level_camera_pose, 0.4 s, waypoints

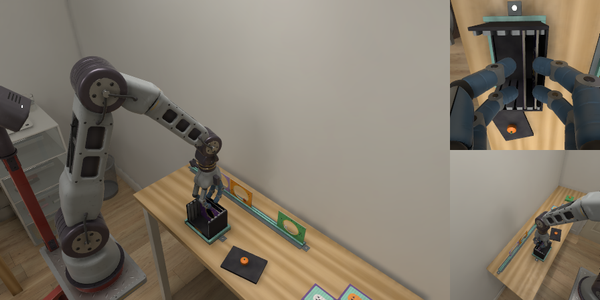R -63 825 841, 0 100 0, 71 1 70, 17, tips 18 -17 147, 18 16 146, -18 16 146, -18 -16 146. Camera 1767, 0 58 81, 100 1 0
R484706460500600500571501570017t500500500i500500500m500500500r500500500

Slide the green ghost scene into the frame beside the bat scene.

R500699457500600500571501570022t500498500i500503500m500503500r500497500
